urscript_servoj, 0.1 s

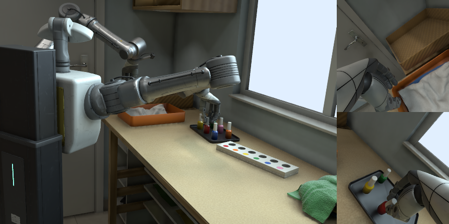R joints 98 93 -104 133 57 -66 93, 578 -388 73, -1 0 -100, 92 -38 -1, 8, tips 16 37 134, 25 62 135, 6 61 136, -11 56 131. L joints 130 39 -105 112 108 -86 144, 571 37 167, -5 -9 -99, -54 -84 11, 28, tips 15 -28 134, 25 -72 135, 6 -73 136, -11 -73 131. Torso joints 527. Base. Camera -917 -1008 517, 85 47 -25, 50 -87 5
servoj([1.7028, 1.6256, -1.8228, 2.3175, 0.9878, -1.1497, 1.6190]) # right
rq_move(234) # right
set_thumb([0.016, 0.037, 0.134]) # right
set_index([0.025, 0.062, 0.135]) # right
set_middle([0.006, 0.061, 0.136]) # right
set_ring([-0.011, 0.056, 0.131]) # right
servoj([2.2697, 0.6808, -1.8288, 1.9612, 1.8765, -1.5001, 2.5176]) # left
rq_move(186) # left
set_thumb([0.015, -0.028, 0.134]) # left
set_index([0.025, -0.072, 0.135]) # left
set_middle([0.006, -0.073, 0.136]) # left
set_ring([-0.011, -0.073, 0.131]) # left
set_torso([0.527])
set_base([0.000, 0.000, 0.0000])

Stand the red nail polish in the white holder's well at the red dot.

servoj([1.7392, 1.6376, -1.7961, 2.3147, 1.0486, -1.1771, 1.5800]) # right
rq_move(255) # right
set_thumb([0.016, 0.045, 0.132]) # right
set_index([0.024, 0.057, 0.134]) # right
set_middle([0.006, 0.057, 0.134]) # right
servoj([2.2699, 0.6813, -1.8288, 1.9620, 1.8764, -1.4999, 2.5180]) # left
set_index([0.025, -0.073, 0.135]) # left
set_base([0.000, 0.000, -0.0002])
